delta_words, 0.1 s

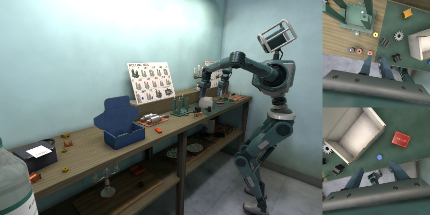R 544 319 1613, -11 98 14, 71 -2 70, 76. L 324 298 1399, -12 98 12, 71 0 71, 26. Base. Camera 449, 0 27 96, 100 0 0

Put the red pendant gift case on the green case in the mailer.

R near 1 L near 1 B496487500
